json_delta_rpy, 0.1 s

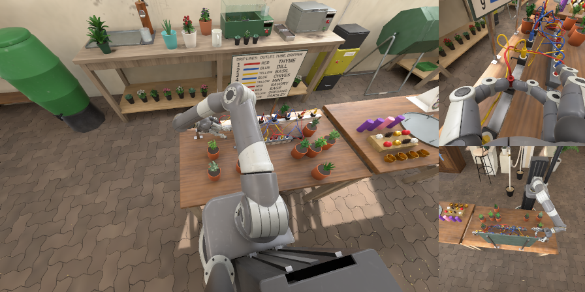R 676 0 128, 25 -84 -49, -96 -29 0, 5, tips 0 -17 160, 30 96 176, 0 11 161, -30 103 174. Base. Head -12 56. Camera 10 142 864, 55 -12 -83, -21 -98 0

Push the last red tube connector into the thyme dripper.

{"arm": {"grip": 0.48, "thumb": {"thumb_x": 0.0, "thumb_y": -19.1, "thumb_z": 2.6}, "index": {"index_x": 0.0, "index_y": 3.2, "index_z": -2.6}, "middle": {"middle_x": 0.0, "middle_y": 27.7, "middle_z": 3.6}, "ring": {"ring_x": 0.0, "ring_y": 8.0, "ring_z": -7.0}}}
